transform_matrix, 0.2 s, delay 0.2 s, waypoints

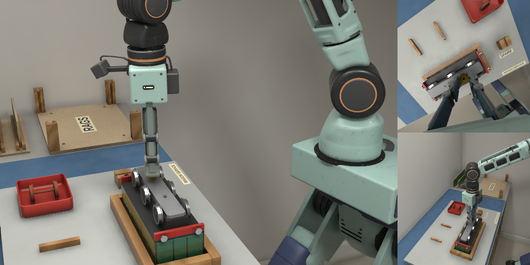R 481 -76 154, -1 0 -100, -50 -87 1, 25. Base. Camera 938 696 568, -55 -75 -37, -81 59 0
matrix: 0.865 -0.501 -0.010 0.481 -0.501 -0.865 -0.003 -0.076 -0.007 0.007 -1.000 0.154; gripper: 0.025
base: 0.000 0.000 0.000

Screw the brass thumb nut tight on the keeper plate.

matrix: 0.192 -0.981 -0.011 0.481 -0.981 -0.192 0.003 -0.077 -0.005 0.011 -1.000 0.155; gripper: 0.022
